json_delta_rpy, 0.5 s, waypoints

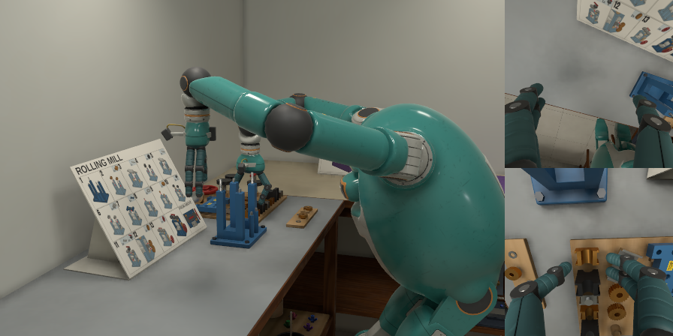R 448 -216 867, 0 0 -100, 97 -25 0, 50, tips 0 -34 145, 12 33 147, -12 33 146. L 536 230 1029, 0 0 -100, 0 -100 0, 126, tips 0 75 145, 12 -74 147, -12 -74 147. Base. Camera 313 1592 1369, 7 -97 -22, -100 -7 -1

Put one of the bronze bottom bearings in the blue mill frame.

{"right": {"position": {"x": -0.7, "y": 0.0, "z": -35.4}, "rotation": {"roll": 0.0, "pitch": -0.1, "yaw": -0.5}, "thumb": {"thumb_x": 0.0, "thumb_y": 0.2, "thumb_z": 0.0}, "index": {"index_x": 0.0, "index_y": -0.4, "index_z": 0.3}, "middle": {"middle_x": 0.0, "middle_y": -0.4, "middle_z": 0.4}}, "left": {"position": {"x": 0.0, "y": 0.1, "z": 0.0}}, "base": {"forward": -0.1, "left": 0.1, "turn_left": 0.0}}
